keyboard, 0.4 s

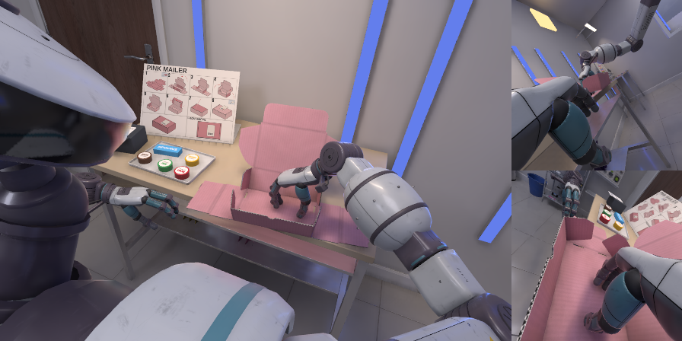R 127 622 684, 0 100 0, -81 0 59, 59, tips 21 18 153, 30 97 155, 6 98 154. L -274 690 685, 66 75 -3, -75 66 6, 76, tips 21 -10 153, 30 -106 155, 6 -107 154. Base. Camera 1445, 2 58 82, 100 -4 0

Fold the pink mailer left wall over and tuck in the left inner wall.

R> x1 index -1 0 0 L> d50 f17 w11 l5
